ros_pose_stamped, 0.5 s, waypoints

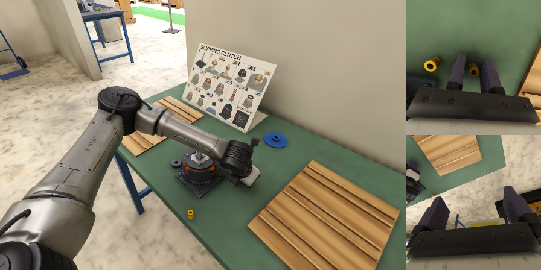R 534 1 392, 0 0 -100, 0 -100 0, 94. L 534 349 23, 41 10 -91, 23 -97 0, 28. Base. Camera 204 72 566, 39 65 -65, 86 -52 0
right_pose: {position: {x: 0.5340, y: 0.0009, z: 0.3920}, orientation: {x: -1.000, y: 0.000, z: 0.000, w: 0.000}}
right_gripper: {position: 0.0940}
left_pose: {position: {x: 0.5343, y: 0.3489, z: 0.0227}, orientation: {x: -0.970, y: -0.111, z: -0.216, w: 0.024}}
left_gripper: {position: 0.0281}
base: {forward: 0.0000, left: 0.0000, turn_left: 0.000}

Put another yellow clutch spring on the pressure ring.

left_pose: {position: {x: 0.5342, y: 0.3488, z: 0.0226}, orientation: {x: -0.970, y: -0.111, z: -0.216, w: 0.024}}
left_gripper: {position: 0.0071}
